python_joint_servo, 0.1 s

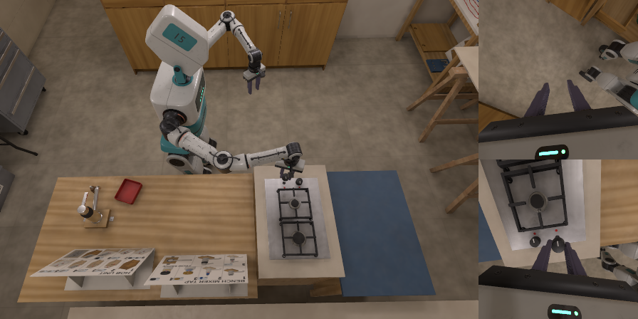R joints 91 32 -79 48 82 -99 115, 615 -327 999, 1 0 -100, -99 16 0, 33. L joints 109 58 -107 117 99 -85 12, 400 250 977, 0 0 -100, -72 -70 0, 47. Torso joints 382. Base. Camera 466 -919 2258, -7 46 -88, 99 11 -2
right.servo_j([1.581, 0.558, -1.371, 0.844, 1.440, -1.724, 2.010])
right.gripper.move(0.033)
left.servo_j([1.905, 1.009, -1.868, 2.050, 1.721, -1.479, 0.211])
left.gripper.move(0.047)
torso.move(0.382)
base.move(0.000, 0.000, 0.000)

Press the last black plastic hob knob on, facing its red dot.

right.servo_j([1.581, 0.557, -1.371, 0.844, 1.440, -1.725, 2.010])
right.gripper.move(0.023)
